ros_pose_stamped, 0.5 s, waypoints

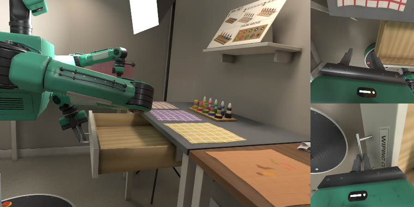R 283 -3 702, 37 -1 -93, 93 0 37, 10. L 500 376 919, 0 0 -100, -10 -99 0, 59. Base. Camera 281 -927 1040, 35 92 -17, 94 -34 8
right_pose: {position: {x: 0.2833, y: -0.0026, z: 0.7015}, orientation: {x: 0.695, y: 0.693, z: 0.132, w: 0.137}}
right_gripper: {position: 0.0099}
left_pose: {position: {x: 0.5003, y: 0.3757, z: 0.9193}, orientation: {x: 0.999, y: -0.052, z: -0.001, w: 0.002}}
left_gripper: {position: 0.0592}
base: {forward: 0.0000, left: 0.0000, turn_left: 0.000}

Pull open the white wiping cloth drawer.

right_pose: {position: {x: 0.2828, y: -0.0023, z: 0.7013}, orientation: {x: 0.697, y: 0.692, z: 0.132, w: 0.135}}
right_gripper: {position: 0.0279}
left_pose: {position: {x: 0.5001, y: 0.3754, z: 0.9197}, orientation: {x: 0.999, y: -0.048, z: -0.002, w: -0.003}}
base: {forward: -0.0008, left: 0.0001, turn_left: 0.000}
